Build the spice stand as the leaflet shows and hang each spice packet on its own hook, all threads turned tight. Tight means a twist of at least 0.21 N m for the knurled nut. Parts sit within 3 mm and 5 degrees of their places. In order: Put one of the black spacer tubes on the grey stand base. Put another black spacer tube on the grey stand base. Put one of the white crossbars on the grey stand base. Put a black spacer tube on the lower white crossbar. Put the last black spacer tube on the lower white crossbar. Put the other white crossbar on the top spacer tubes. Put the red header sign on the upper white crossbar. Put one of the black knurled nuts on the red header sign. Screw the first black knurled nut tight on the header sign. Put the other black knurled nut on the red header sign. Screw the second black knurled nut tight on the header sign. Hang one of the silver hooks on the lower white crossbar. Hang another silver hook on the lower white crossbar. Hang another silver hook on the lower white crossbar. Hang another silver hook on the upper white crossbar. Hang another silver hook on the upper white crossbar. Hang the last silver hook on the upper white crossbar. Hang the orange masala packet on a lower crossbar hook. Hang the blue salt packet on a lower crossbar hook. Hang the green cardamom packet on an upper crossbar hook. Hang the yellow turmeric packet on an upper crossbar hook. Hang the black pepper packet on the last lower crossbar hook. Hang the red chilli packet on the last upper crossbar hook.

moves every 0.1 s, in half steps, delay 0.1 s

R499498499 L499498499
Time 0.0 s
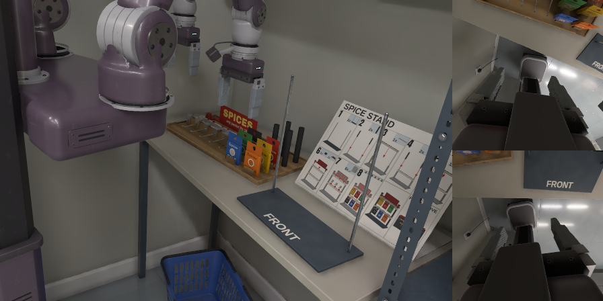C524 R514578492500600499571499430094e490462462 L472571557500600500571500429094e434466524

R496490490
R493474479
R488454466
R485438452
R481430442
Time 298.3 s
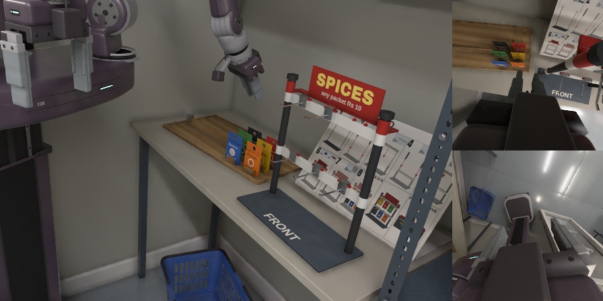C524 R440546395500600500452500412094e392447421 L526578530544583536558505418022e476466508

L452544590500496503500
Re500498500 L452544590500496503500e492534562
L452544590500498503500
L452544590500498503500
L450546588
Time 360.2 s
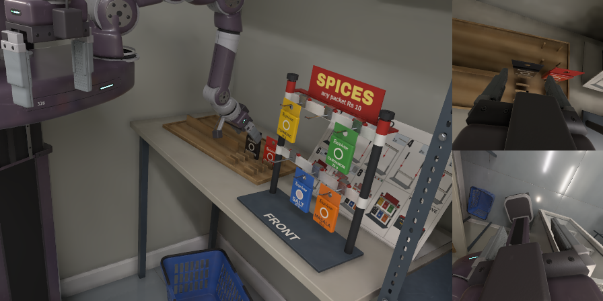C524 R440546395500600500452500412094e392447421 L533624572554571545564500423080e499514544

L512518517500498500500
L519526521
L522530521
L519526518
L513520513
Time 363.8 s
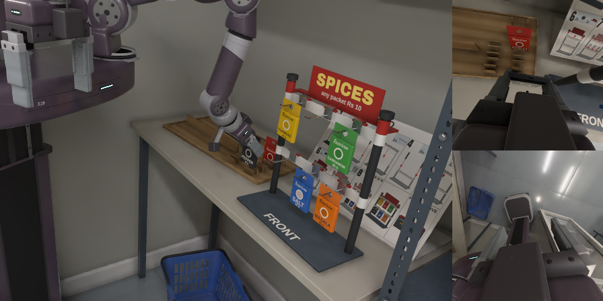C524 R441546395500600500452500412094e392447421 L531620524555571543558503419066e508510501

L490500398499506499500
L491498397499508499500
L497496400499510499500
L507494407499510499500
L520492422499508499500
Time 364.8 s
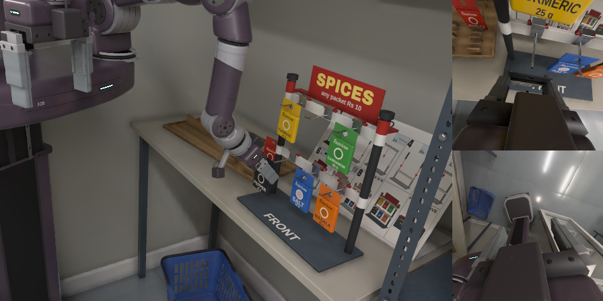C524 R440546395500600500452500412094e392447421 L539617489560571536551500414066e499508470

hold
hold
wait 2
L499500501
hold
L497498503
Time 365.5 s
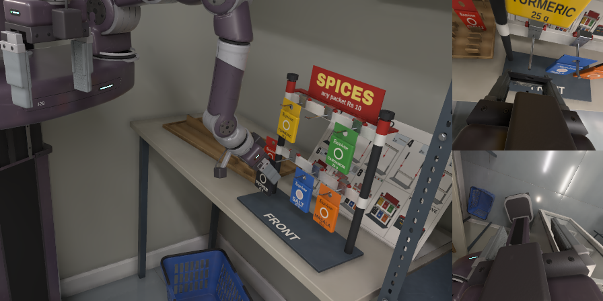C524 R440546395500600500452500412094e392447421 L539617490561571536551500414066e500508470

hold
hold
L511502508
L526504517499498499500
L531504522
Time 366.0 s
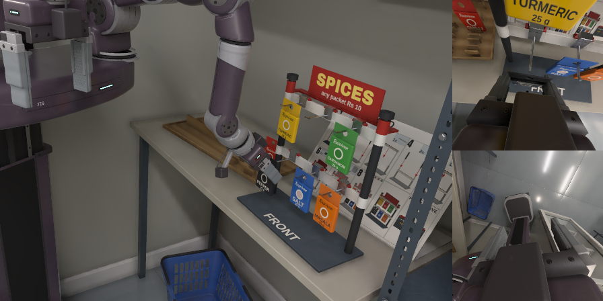C524 R440546395500600500452500412094e392447421 L542618491561571537552500414066e501509473

L533502521
L530500521
L527500518
L514500511
hold
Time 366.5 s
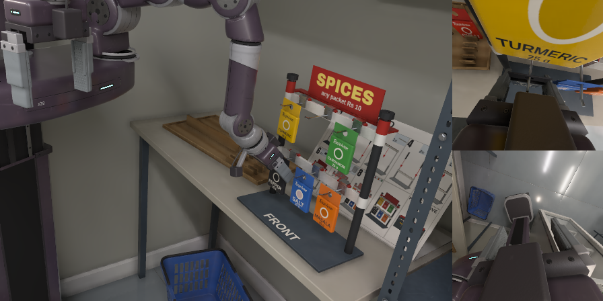C524 R440546395500600500452500412094e392447421 L550619496561571536552500414066e504510479

hold
hold
hold
L499502499
L499506499500500500511
L499504499
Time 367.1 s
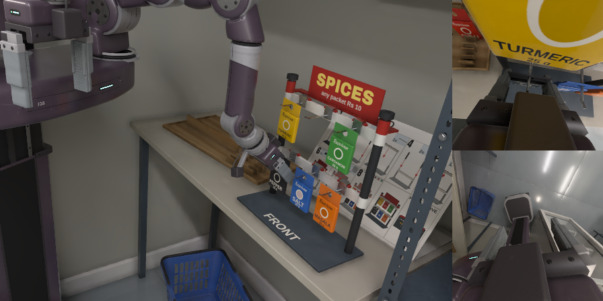C524 R440546395500600500452500412094e392447421 L550619496561571536552500414077e504511478

hold
hold
hold
hold
hold
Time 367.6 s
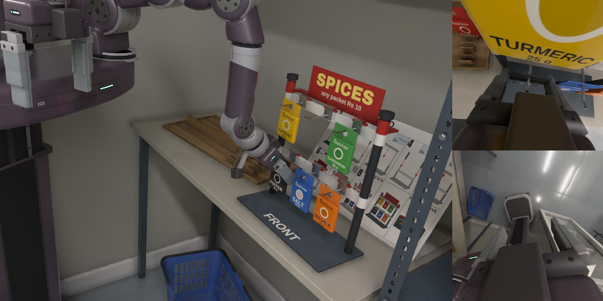C524 R440546395500600500452500412094e392447421 L550620496561571536552500414077e504511478

L479494490
L460488478
L450484471
L449484472
L455494486501500501500
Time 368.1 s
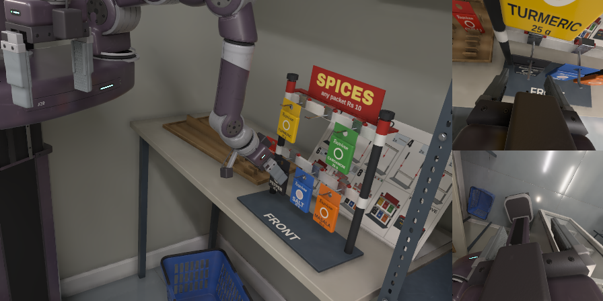C524 R440546395500600500452500412094e392447421 L540617490561571536552499414077e500508471

L463506509
L464520537501498504500
L460526559501498504503
L463522575501496504500
L472516587500494503500
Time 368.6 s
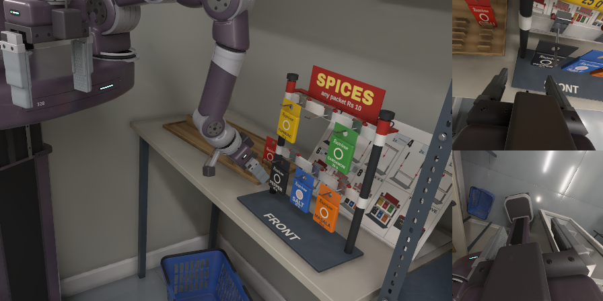C524 R440546395500600500452500412094e392447421 L530622501558572538553503415080e502512476

L484510596500492503500
L499504602501492501500
L516502604501492499500
L528502603500492497500
L538500598500492497500
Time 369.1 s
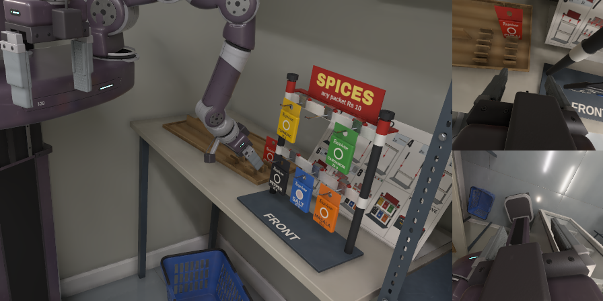C524 R440546395500600500452500412094e392447421 L532624529555572542559503419080e508514503

L545500594500492497500
L551498591499492496500
L551496586499492496500
L542496569
L529498548500496497500
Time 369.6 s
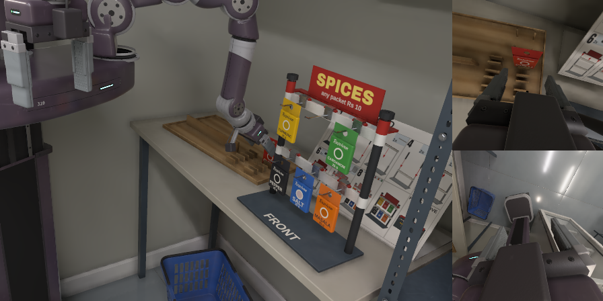C524 R440546395500600500452500412094e392447421 L545624552554571545564501423080e507515524

L516496524
hold
L499496499500500500500
L497496497
L500500500
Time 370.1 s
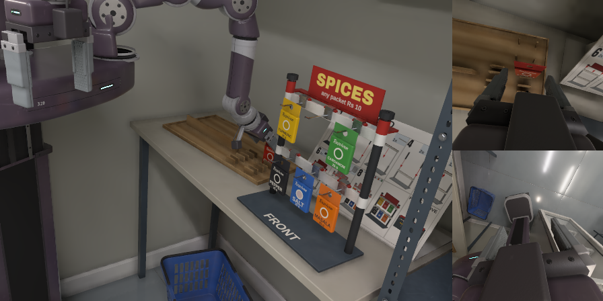C524 R440546395500600500452500412094e392447421 L547624555554571546565500424080e507515526

L511514508
L523530517499498499500
L527536521
L524532518
L514516511
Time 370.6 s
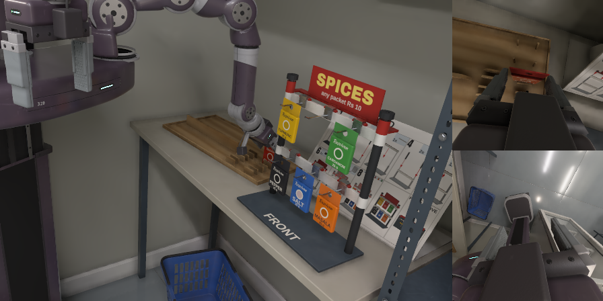C524 R441546395500600500452500412094e392447421 L553632560554571546566499424080e508524529

hold
hold
L496496499500500500496
L497498500
L500498500500500500496
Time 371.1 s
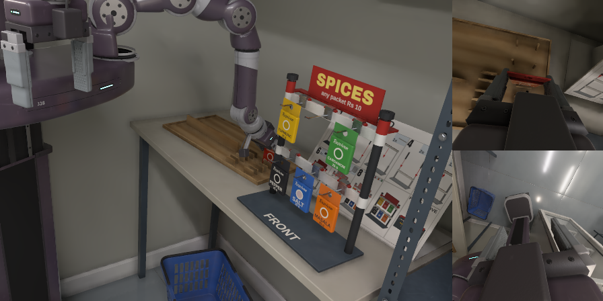C524 R440546395500600500452500412094e392447421 L554632560554571546565499424076e508524529

L499498499
L499498499500500500496
hold
L497496500500500500496
hold
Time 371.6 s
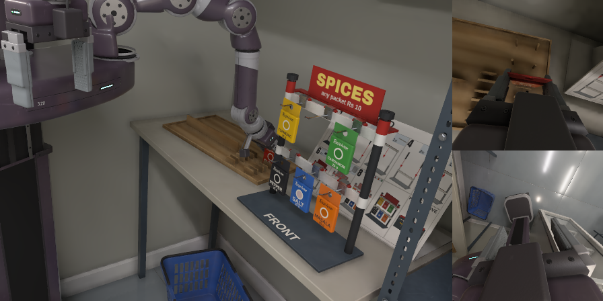C524 R440546395500600500452500412094e392447421 L554632560553571546565500424066e508524529

L497498500501500499496
hold
L497496497
hold
hold
hold
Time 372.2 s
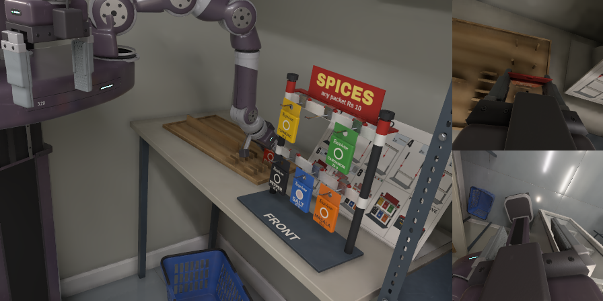C524 R441546395500600500452500412094e392447421 L554632560554570546565500424066e508524529

hold
hold
hold
L497496497
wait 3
L496474499
L496450499
L496440496
L493442490
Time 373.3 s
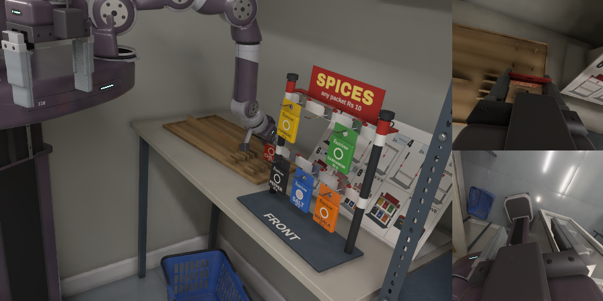C524 R440546395500600500452500412094e392447421 L553624560554571546565499424066e507516528

L480446472500502503500
L465450452503504506500
L452452434504504504500
Re499500499 L444456420503504506500e501450436
L442458413503502506500
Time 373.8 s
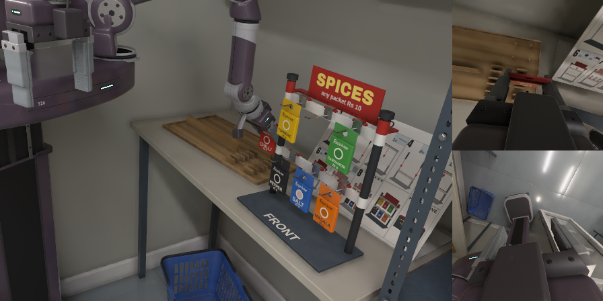C524 R440546395500600500452500412094e392447421 L544611545553572545563503422066e505501518

L444460412503502506500
L449460409503504503500
L456460407501506501500
L465460404501506501500
L475460400501506501500
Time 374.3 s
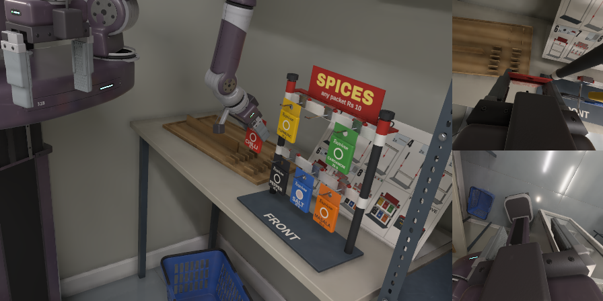C524 R440546395500600500452500412094e392447421 L531600518553572545559506420066e500490494

L489460397500506500500
L501460395499506499500
L513462395499506499500
L523462396497506497500
L533460401499506496500
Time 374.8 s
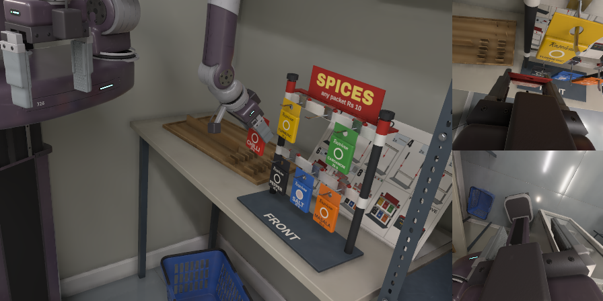C524 R440546395500600500452500412094e392447421 L532590492556572541555505417066e489481474

L544460406497506494500
L555458417496506496500
L563458430496504496500
L557464450496504496500
L546472470
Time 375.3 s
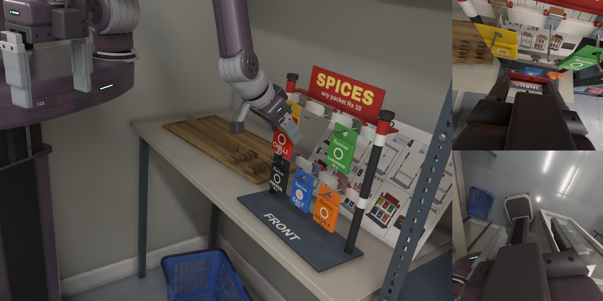C524 R440546395500600500452500412094e392447421 L548579471560571537552501414066e485479469

L527484490
hold
L499498501
hold
L499498501
L506500508
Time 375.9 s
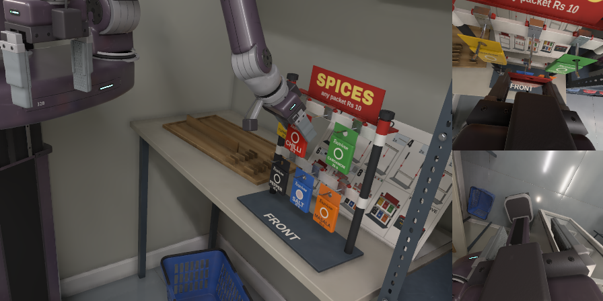C524 R440546395500600500452500412094e392447421 L551578470561571536551500414066e486479469

L516500515
L523502519
L524502518
L523500517
L523500517499500499500
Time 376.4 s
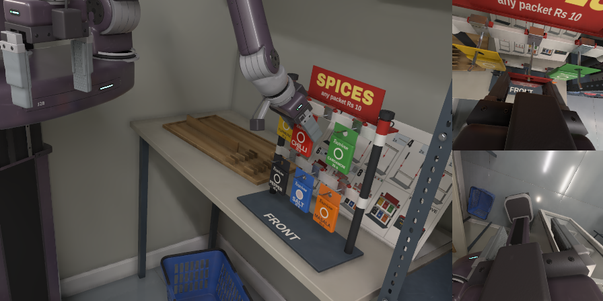C524 R440546395500600500452500412094e392447421 L556579474560571536551500414066e489480472

L523500517
L520500514
L511498508
hold
hold
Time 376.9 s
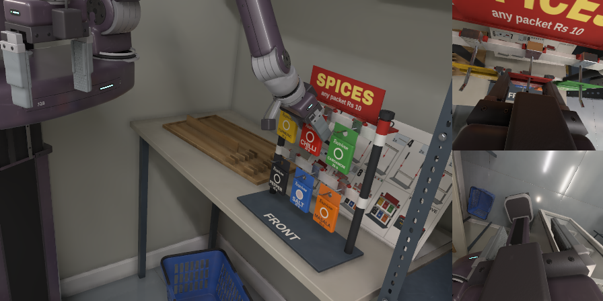C524 R440546395500600500452500412094e392447421 L561579477561571536551500414066e491482474

hold
L497502500
L499506501500500500511
L500506500
hold
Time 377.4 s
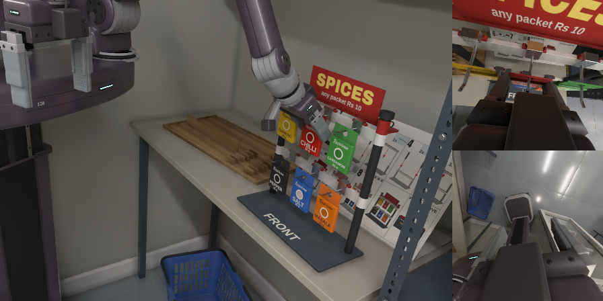C524 R440546395500600500452500412094e392447421 L561580477561571536551500414077e492483474

L497498500
hold
hold
hold
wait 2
L500500503
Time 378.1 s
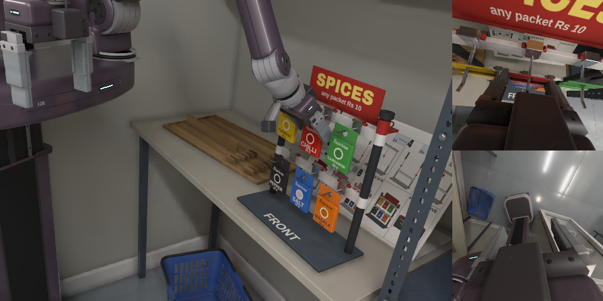C524 R440546395500600500452500412094e392447421 L561580477561571536551500414077e492483474

hold
L497498503
hold
hold
L480494489
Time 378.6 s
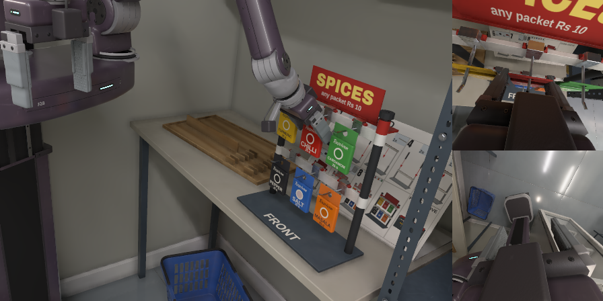C524 R440546395500600500452500412094e392447421 L561580477561571536551500414077e492483474

L460488478
L446482470
L437482464
L434488461
L434496461
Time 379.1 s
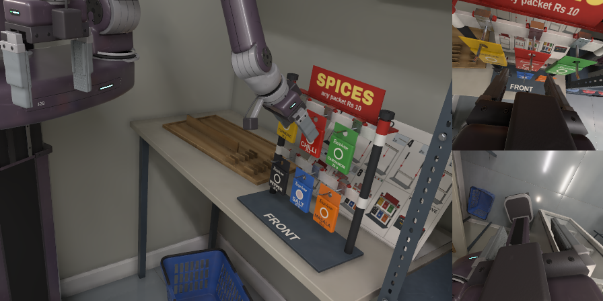C524 R440546395500600500452500412094e392447421 L547577468561571536551499414077e483477469

L427500454
L423500450
L434500458
L452498472
L474498486
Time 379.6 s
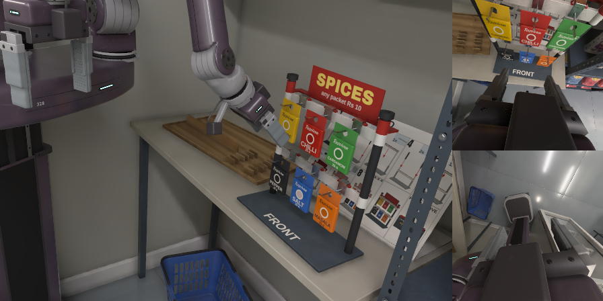C524 R440546394500600500452500412094e392447421 L530577457561571536551499414077e473476460

L491500497
hold
hold
hold
hold
hold
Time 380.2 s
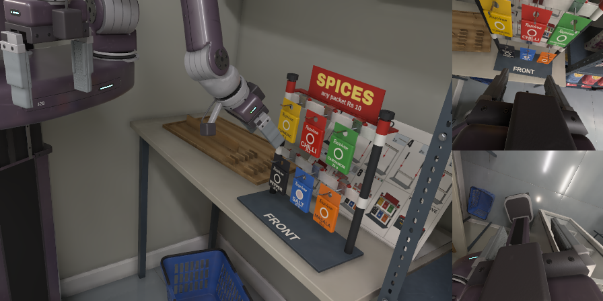C524 R440546395500600500452500412094e392447421 L529578457561571536551500414077e473476460

hold
hold
hold
hold
hold
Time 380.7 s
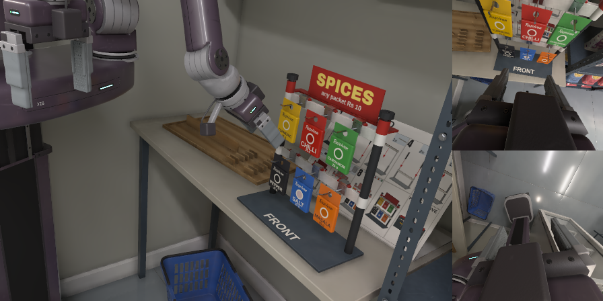C524 R440546395500600500452500412094e392447421 L529578457561571536551500414077e473476460

hold
hold
hold
hold
hold
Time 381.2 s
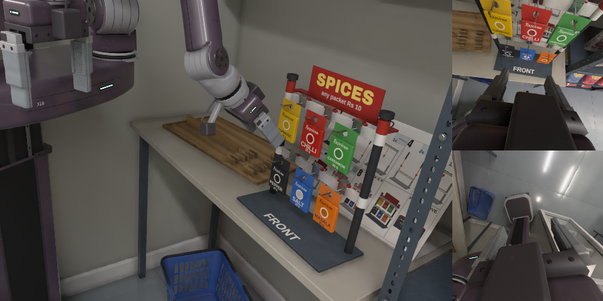C524 R440546395500600500452500412094e392447421 L529578457561571536551500414077e473476460

done
